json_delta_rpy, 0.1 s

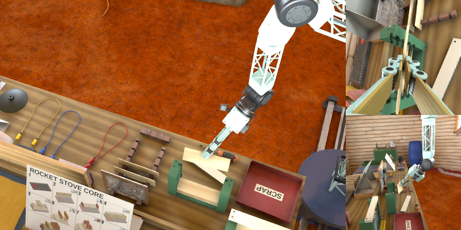R 715 456 214, 39 64 -67, 0 -72 -69, 4. Base. Camera 539 1312 1822, 20 -51 -84, -93 -36 0

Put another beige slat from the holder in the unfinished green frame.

{"arm": {"position": {"x": -1.0, "y": 2.6, "z": -1.7}, "grip": 0.00}}
